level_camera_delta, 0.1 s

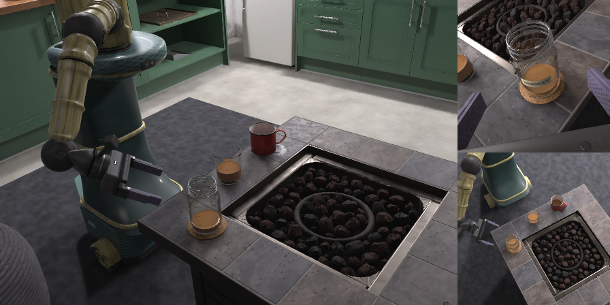R -207 559 807, 86 49 10, 12 0 -99, 110. Camera 705, -3 51 86, 100 7 0

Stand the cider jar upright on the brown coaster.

R499499500500500500500
